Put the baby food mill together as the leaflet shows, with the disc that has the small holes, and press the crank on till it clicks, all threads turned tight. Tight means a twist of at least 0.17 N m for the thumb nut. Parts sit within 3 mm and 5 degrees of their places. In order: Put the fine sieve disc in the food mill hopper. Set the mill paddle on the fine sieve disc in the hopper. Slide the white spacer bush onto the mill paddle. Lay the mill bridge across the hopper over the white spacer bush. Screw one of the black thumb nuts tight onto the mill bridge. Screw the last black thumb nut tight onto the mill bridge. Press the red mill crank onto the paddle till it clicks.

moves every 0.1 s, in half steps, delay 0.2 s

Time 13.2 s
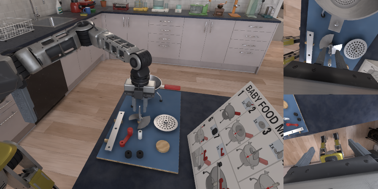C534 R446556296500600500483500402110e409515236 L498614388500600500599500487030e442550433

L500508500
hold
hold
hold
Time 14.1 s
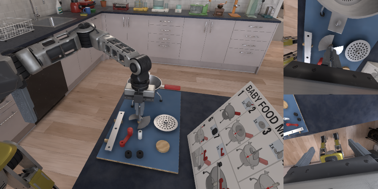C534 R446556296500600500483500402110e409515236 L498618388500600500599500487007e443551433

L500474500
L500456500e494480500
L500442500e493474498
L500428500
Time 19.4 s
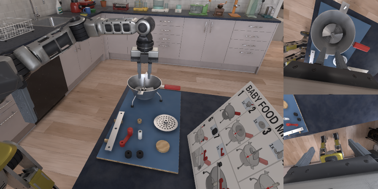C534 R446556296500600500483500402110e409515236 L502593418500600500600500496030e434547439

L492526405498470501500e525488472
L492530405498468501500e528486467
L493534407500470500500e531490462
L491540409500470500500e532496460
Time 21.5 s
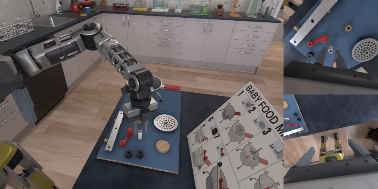C534 R446556296500600500483500402110e409515236 L499621366500600500588500547030e452548419

hold
hold
L500500500
hold
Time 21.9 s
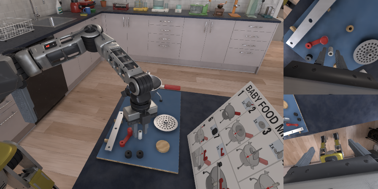C534 R446556296500600500483500402110e409515236 L499624366500600500588500547030e453550419

L500500500500498500470
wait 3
L500498500
L500490500
L500480500
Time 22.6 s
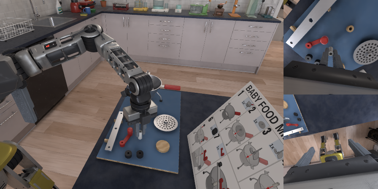C534 R446556296500600500483500402110e409515236 L499624366500600500588500548015e453550419

L500470500e496482499
L501460502e492480502
L502442514e486476510
L503428532e479476520
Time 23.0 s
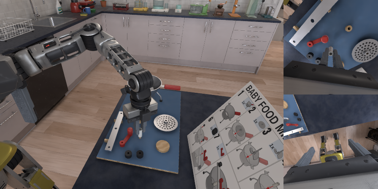C534 R446556296500600500483500402110e409515236 L499620366500600500588500548015e452548419

L503426557e470478533
L504432576
L506440588
L507448593
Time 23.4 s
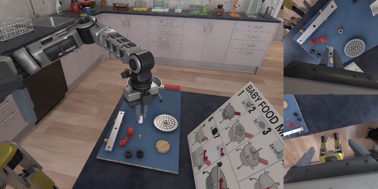C534 R446556296500600500483500402110e409515236 L500605373500600500588500548015e448543423

L508454597
L509460599e469500531
L507466602e470498527
L508472604
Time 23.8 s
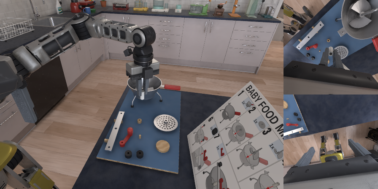C534 R446556296500600500483500402110e409515236 L501593394500600499588501548015e440543433

L508480604502500499500
L507488602
L507504583
L504518559
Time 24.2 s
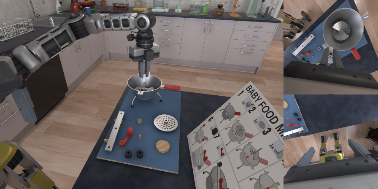C534 R446556296500600500483500402110e409515236 L502587416500600499588501548015e434544438

L503516532
L502508514
L501504504
hold
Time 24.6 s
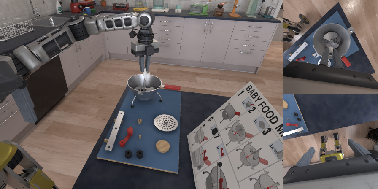C534 R446556296500600500483500402110e409515236 L503589430500600500588500548015e433547440

hold
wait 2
L500508500
L500516500e498496501
L501520502e499502502
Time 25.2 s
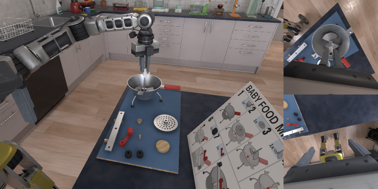C534 R446556296500600500483500402110e409515236 L503590431500600500588500548015e433547440

L500520500e499508504
L500522500e499504502
L500520500e499504502
L500510500
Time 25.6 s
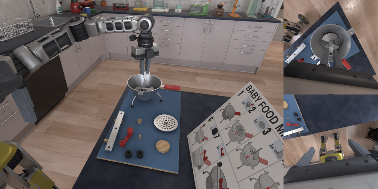C534 R446556296500600500483500402110e409515236 L503594431500600500588500548015e432548441

L500504500
hold
hold
L500520500
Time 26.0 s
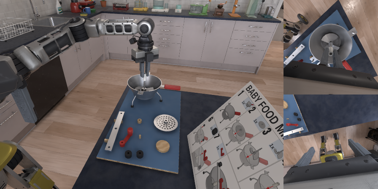C534 R446556296500600500483500402110e409515236 L503596431500600500588500548015e432548441

L500540500
L500546500
L500540500
L500530500
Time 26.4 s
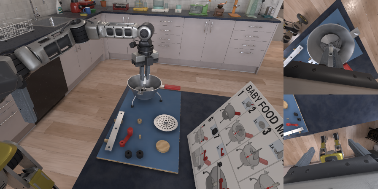C534 R446556296500600500483500402110e409515236 L503601431500600500588500548015e432550442

L500520500
L500510500
hold
L500502500
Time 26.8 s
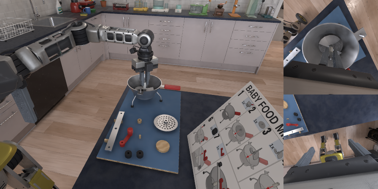C534 R446556296500600500483500402110e409515236 L503608431500600500588500548015e432552443

hold
L500502500500500500528
hold
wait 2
L500496500
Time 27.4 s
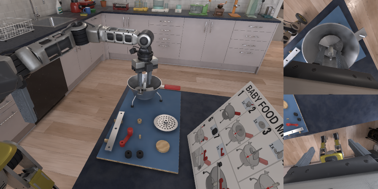C534 R446556296500600500483500402110e409515236 L503608431500600500588500548043e432553443

L500482500
L500466500
L499450498
L496440495500502500500
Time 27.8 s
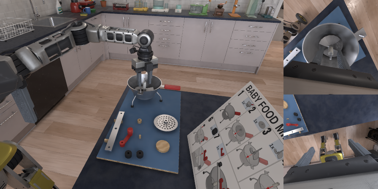C534 R446556296500600500483500402110e409515236 L503607431500600500588500548043e432552443

L486444471500508500500e495478497
L472456443500514500500e490480501
L460478422500520500500e487488506
L455498413500524500500
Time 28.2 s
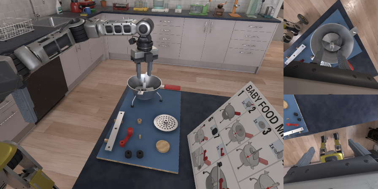C534 R446556296500600500483500402110e409515236 L502595428500600500589500546043e431549442

L454512409500526500500
L454520409499528502500
L455526411499530502500
L455530413498530501500e511492489
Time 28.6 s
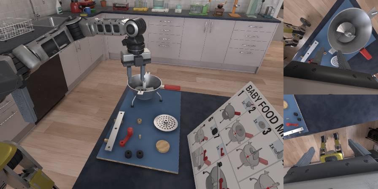C534 R446556296500600500483500402110e409515236 L493593410501600501595499530043e429547443

L456538415500530500500
L457544419500530500500
L460554424498526501500
L466562431498522501500
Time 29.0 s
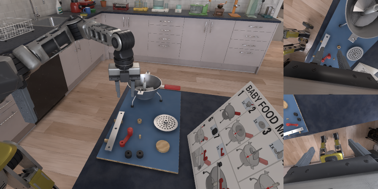C534 R446556296500600500483500402110e409515236 L484598393500600500599500510043e432546441

L476562451498518501500
L486554473498512501500e517506487
L493536490498506501500
L499516496
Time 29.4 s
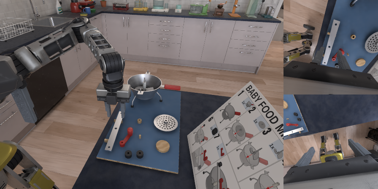C534 R446556296500600500483500402110e409515236 L476611377500600501600500491043e438548436

L499504498
hold
L500500500
hold
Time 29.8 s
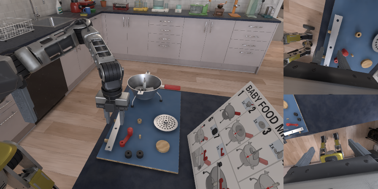C534 R446556296500600500483500402110e409515236 L475617374500600500599500487043e439548435

hold
L500516500
L500530500500502500500
L500534500
L502532499
L502526499
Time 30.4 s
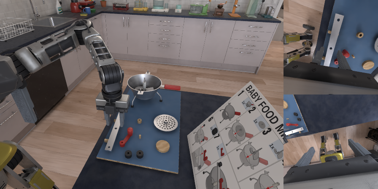C534 R446556296500600500483500402110e409515236 L475621374500600500599500487043e440549435

L500518500
L500510500
hold
hold
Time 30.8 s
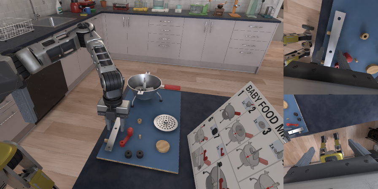C534 R446556296500600500483500402110e409515236 L475626374500600500599500486043e441551435

hold
L500500500500500500460
L500500500500500500460
L500500500500500500469
hold
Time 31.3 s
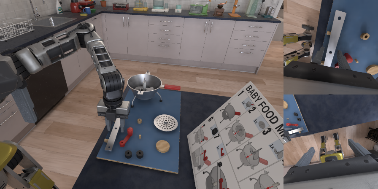C534 R446556296500600500483500402110e409515236 L475627374500600500599500486043e441552435

L500492500
L500478500
L501458504
L505436511
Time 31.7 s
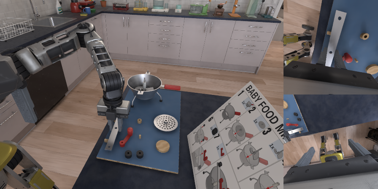C534 R446556296500600500483500402110e409515236 L475626374500600500599500486023e441552435

L514422527500502500500e477476513
L524420547
L532428564502502501500
L540440576502502501500
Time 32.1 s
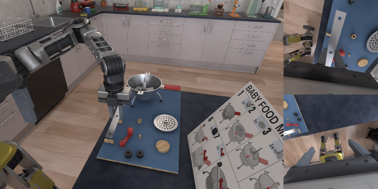C534 R446556296500600500483500402110e409515236 L477611379500600499599499485023e437548437

L544450585500504500500
L547462589
L548470592502502499500e490500507
L549478594502502499500e493498504
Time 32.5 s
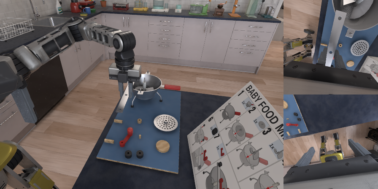C534 R446556296500600500483500402110e409515236 L485600393500600499599500484023e431548442

L549484594502502499500e498500501
L550492596502502499500e505502496
L544502585502502499500e510500493
L538510568
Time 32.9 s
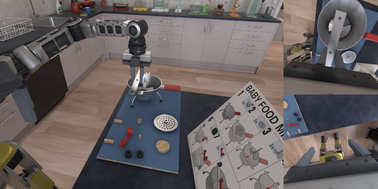C534 R446556296500600500483500402110e409515236 L496594417499600499598500482023e430548443

L525512547
L515508523
L507504509
hold
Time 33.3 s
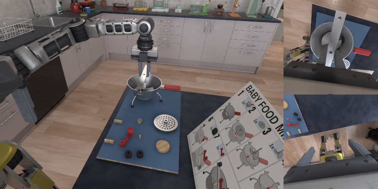C534 R446556296500600500483500402110e409515236 L503596430499600500598500481023e432549442

hold
hold
L500500500500502500500
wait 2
L499506498
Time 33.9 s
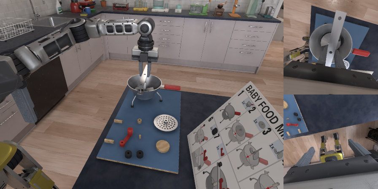C534 R446556296500600500483500402110e409515236 L503596431500600500598500480023e433549441

L499512498
L500514500
L500514500
L500514500
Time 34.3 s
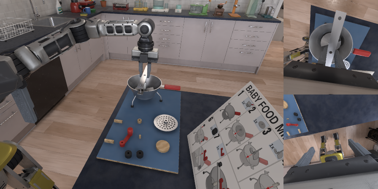C534 R446556296500600500483500402110e409515236 L503597430500600500598500480023e432550441

L500514500
L500514500
L500512500
L500508500
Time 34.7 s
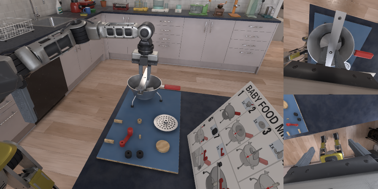C534 R446556296500600500483500402110e409515236 L503600430500600500598500480023e432551442

hold
hold
hold
L500504500
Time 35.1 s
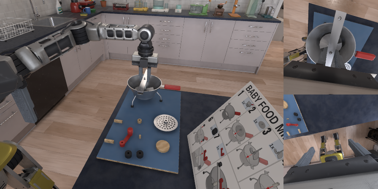C534 R446556296500600500483500402110e409515236 L503602430500600500598500480023e432551442

L500510500
L500512500
L500510500
hold
hold
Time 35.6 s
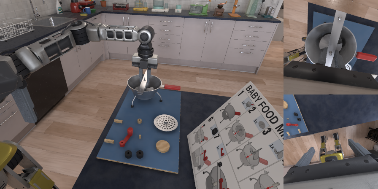C534 R446556296500600500483500402110e409515236 L503604430500600500598500480023e432552442

hold
L500502500500500500515
hold
hold
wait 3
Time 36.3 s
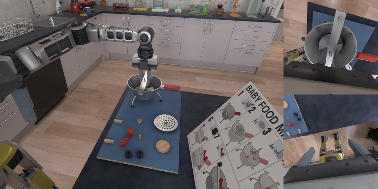C534 R446556296500600500483500402110e409515236 L503605430500600500598500480023e432552442

L500492500
L500482500
L500468500
L500458500
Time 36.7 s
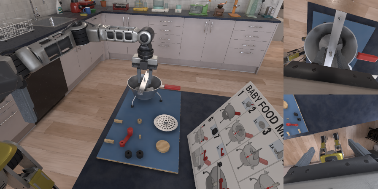C534 R446556296500600500483500402110e409515236 L503604430500600500598500480038e432552442

L499456482500492500500e502478491
L498462447500480500500e506472486
L495476416500468500500
L493496400500456500500
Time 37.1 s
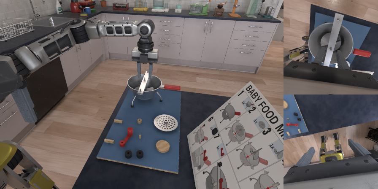C534 R446556296500600500483500402110e409515236 L503596429500600500598500483038e433549441

L493512392500448500500
L494518390500442500500
L493522392498436501500e531480462
L493524394498434501500
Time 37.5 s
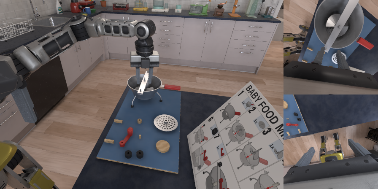C534 R446556296500600500483500402110e409515236 L502594411500600500600500508038e436546437

L493528394500432500500
L493532394498432501500
L494534396498434501500e536488442
L494536398500436500500e536488436
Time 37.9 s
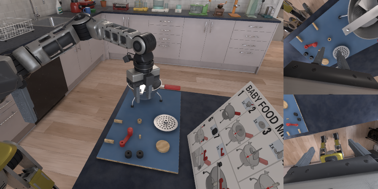C534 R446556296500600500483500402110e409515236 L501600385500600501581499559039e444542428

L494540398500440500500e537496432
L495544400498446499500e535502430
L495548414498456499500
L495548437500470500500
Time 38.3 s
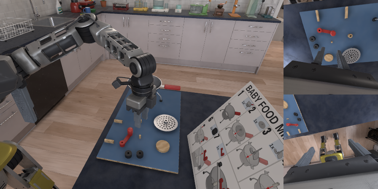C534 R446556296500600500483500402110e409515236 L500608362500600501545500589038e452540414

L498538461500482500500
L499522482498490499500
L500508494
hold
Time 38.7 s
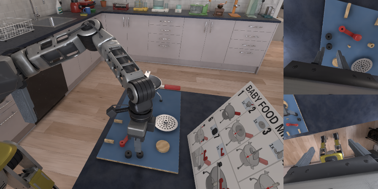C534 R446556296500600500483500402110e409515236 L499617348500600501523499597038e458543402

L500500500500500500500
hold
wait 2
L502514499
L502528501
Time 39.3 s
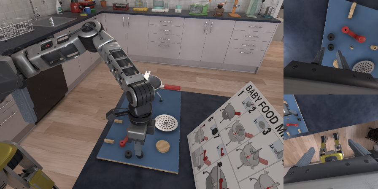C534 R446556296500600500483500402110e409515236 L499619346500600500520500598038e458544402

L501534502
L500532500
L500526500
L500518500e502502493
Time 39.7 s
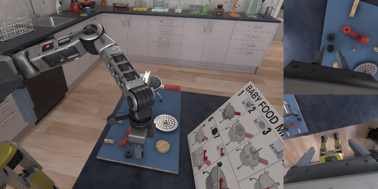C534 R446556296500600500483500402110e409515236 L499624346500600500520500598038e459546402

L500508500
hold
L500500500
hold
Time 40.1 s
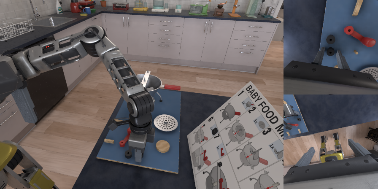C534 R446556296500600500483500402110e409515236 L499628346500600500520500598038e460547401

L500500500500500500462
hold
hold
hold
L500498500
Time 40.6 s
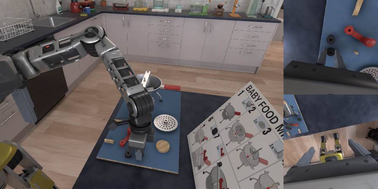C534 R446556296500600500483500402110e409515236 L499628346500600500520500598024e460547401

L500488500
L501476502500496500500
L500464521500480500500
L499454542500462500500
L501448562501438502500e475480553
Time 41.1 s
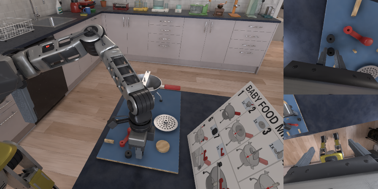C534 R446556296500600500483500402110e409515236 L499625347500600500518500598024e459546401

L502448574501420502500e471486560
L500452575500412500500e469488559
L499456573500410500500e470496556
L501460570501408502500
